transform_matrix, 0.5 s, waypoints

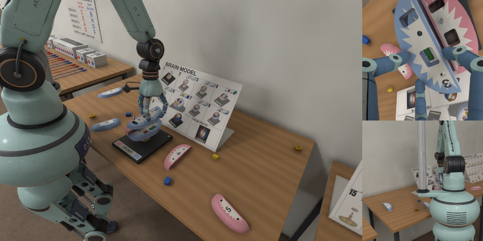R 343 52 151, -4 -17 -99, 31 94 -17, 57, tips 0 -31 144, 37 19 146, -34 14 146. Base. Camera 349 -611 598, 14 80 -58, 99 -14 4
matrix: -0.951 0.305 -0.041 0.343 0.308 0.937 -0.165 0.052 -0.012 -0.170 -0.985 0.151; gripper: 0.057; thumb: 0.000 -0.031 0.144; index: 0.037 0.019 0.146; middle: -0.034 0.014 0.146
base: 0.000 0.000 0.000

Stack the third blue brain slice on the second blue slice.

matrix: -0.950 0.307 -0.056 0.342 0.311 0.925 -0.217 0.054 -0.015 -0.224 -0.975 0.141; gripper: 0.043; index: 0.023 0.014 0.143; middle: -0.022 0.013 0.143
